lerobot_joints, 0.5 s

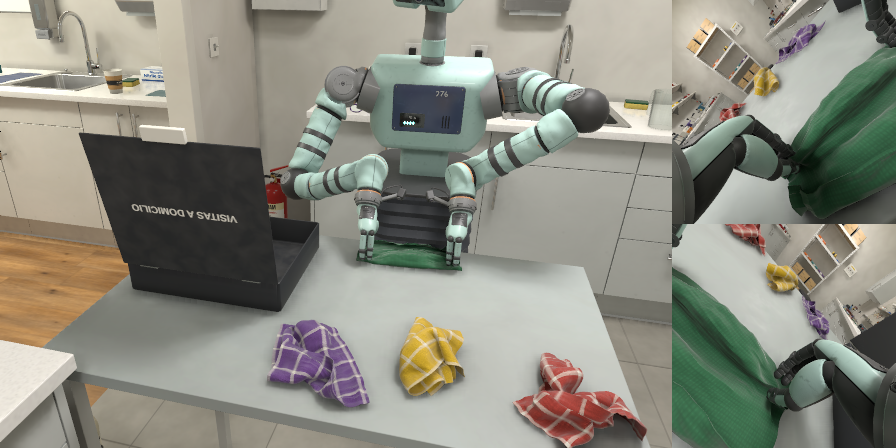R joints 30 27 -40 122 42 -115 91, 442 -101 13, 6 0 -100, 100 0 6, 14, tips 13 26 104, 18 52 106, 4 53 105. L joints 96 43 -114 123 54 -86 150, 437 93 14, 9 0 -100, -100 0 -9, 0, tips 13 -30 106, 19 -41 105, 4 -40 105. Torso joints 251. Base. Camera 1502 36 598, -88 -18 -43, -20 98 1
{"right_j1.pos": 29.5, "right_j2.pos": 26.6, "right_j3.pos": -39.6, "right_j4.pos": 121.8, "right_j5.pos": 41.8, "right_j6.pos": -114.6, "right_j7.pos": 91.2, "right_grip.pos": 17, "right_thumb_x.pos": 12.8, "right_thumb_y.pos": 26.0, "right_thumb_z.pos": 104.2, "right_index_x.pos": 18.1, "right_index_y.pos": 52.2, "right_index_z.pos": 105.5, "right_middle_x.pos": 3.6, "right_middle_y.pos": 52.5, "right_middle_z.pos": 105.1, "left_j1.pos": 96.2, "left_j2.pos": 42.6, "left_j3.pos": -114.0, "left_j4.pos": 123.5, "left_j5.pos": 53.8, "left_j6.pos": -86.1, "left_j7.pos": 150.3, "left_grip.pos": 0, "left_thumb_x.pos": 12.7, "left_thumb_y.pos": -29.7, "left_thumb_z.pos": 105.5, "left_index_x.pos": 19.0, "left_index_y.pos": -40.6, "left_index_z.pos": 105.1, "left_middle_x.pos": 3.9, "left_middle_y.pos": -40.4, "left_middle_z.pos": 105.3, "t1.pos": 250.6, "forward.pos": 0.0, "left.pos": 0.0, "turn_left.pos": 0.0}

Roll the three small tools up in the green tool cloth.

{"right_j1.pos": 29.0, "right_j2.pos": 26.6, "right_j3.pos": -39.8, "right_j4.pos": 122.4, "right_j5.pos": 41.6, "right_j6.pos": -115.0, "right_j7.pos": 91.5, "right_grip.pos": 1, "right_thumb_x.pos": 12.8, "right_thumb_y.pos": 31.6, "right_thumb_z.pos": 104.3, "right_index_x.pos": 17.3, "right_index_y.pos": 40.6, "right_index_z.pos": 105.2, "right_middle_x.pos": 3.6, "right_middle_y.pos": 43.2, "right_middle_z.pos": 105.3, "left_j1.pos": 96.0, "left_j2.pos": 42.5, "left_j3.pos": -114.1, "left_j4.pos": 123.3, "left_j5.pos": 53.6, "left_j6.pos": -86.0, "left_j7.pos": 150.3, "left_grip.pos": 0, "left_thumb_x.pos": 14.4, "left_thumb_y.pos": -50.9, "left_thumb_z.pos": 96.8, "left_index_x.pos": 16.5, "left_index_y.pos": -28.7, "left_index_z.pos": 99.8, "left_middle_x.pos": 4.1, "left_middle_y.pos": -34.0, "left_middle_z.pos": 101.8, "t1.pos": 250.4, "forward.pos": 0.1, "left.pos": 0.1, "turn_left.pos": 0.0}
